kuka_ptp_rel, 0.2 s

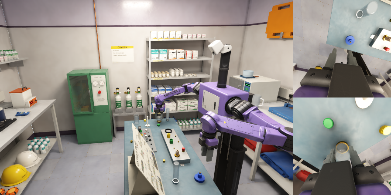R joints 139 105 26 113 -78 -96 -9, 369 -467 41, -1 -1 -100, 81 -59 0, 44. L joints 147 96 40 129 -47 -122 77, 371 370 202, 0 0 -100, 0 -100 0, 36. Torso joints 827. Base. Camera 850 1047 792, -22 -92 -32, -97 23 -1

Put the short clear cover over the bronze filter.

R: PTP_REL {A1 0.23, A2 -2.41, A3 1.13, A4 4.34, A5 2.76, A6 -2.37, A7 -7.43}
R: GRIP(33.9)
L: PTP_REL {A1 -0.01, A2 0.09, A3 0.00, A4 -0.06, A5 -0.03, A6 -0.03, A7 -0.09}
